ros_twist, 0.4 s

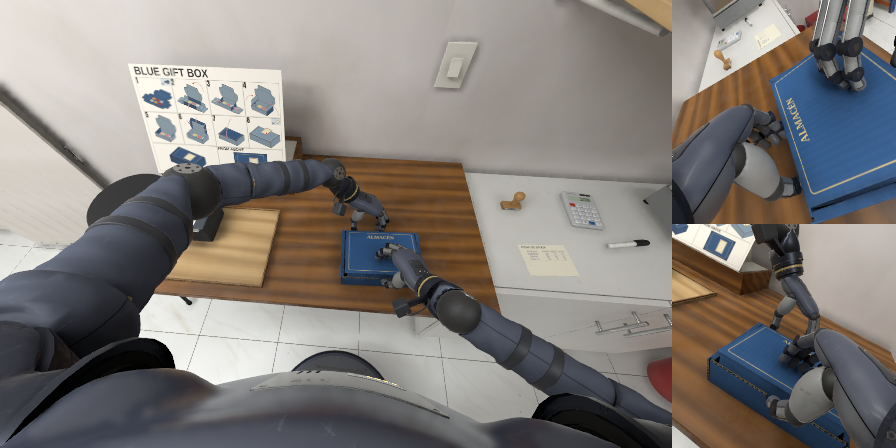R 384 -82 940, 16 39 -91, 94 23 27, 47, tips 14 19 123, 21 80 125, 4 82 126, -13 83 122, -27 83 110. L 523 -39 901, -17 -2 -99, -13 99 0, 52, tips 16 -13 125, 22 -80 126, 4 -80 126, -12 -81 122, -28 -83 109. Base. Head 7 57. Camera 121 8 1545, 54 6 -84, 11 -99 0

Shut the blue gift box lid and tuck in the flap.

right_twist: {linear: {x: -0.030, y: -0.002, z: -0.020}, angular: {x: -0.07, y: 0.32, z: 0.02}}
right_gripper: {position: 0.051}
right_thumb: {thumb_x: 0.003, thumb_y: -0.010, thumb_z: 0.002}
right_index: {index_x: 0.000, index_y: 0.000, index_z: 0.000}
right_middle: {middle_x: 0.000, middle_y: -0.001, middle_z: -0.002}
right_ring: {ring_x: 0.000, ring_y: -0.004, ring_z: 0.000}
right_little: {little_x: 0.000, little_y: 0.000, little_z: 0.000}
left_twist: {linear: {x: 0.000, y: 0.000, z: 0.000}, angular: {x: 0.00, y: 0.00, z: 0.00}}
left_gripper: {position: 0.052}
left_thumb: {thumb_x: -0.001, thumb_y: 0.000, thumb_z: -0.003}
left_index: {index_x: -0.001, index_y: 0.001, index_z: -0.003}
left_middle: {middle_x: 0.000, middle_y: 0.000, middle_z: 0.000}
left_ring: {ring_x: 0.000, ring_y: 0.000, ring_z: 0.000}
left_little: {little_x: 0.000, little_y: 0.000, little_z: 0.000}
cmd_vel: {linear: {x: 0.000, y: 0.000}, angular: {z: 0.000}}
head: {pan: 0.00, tilt: 0.00}
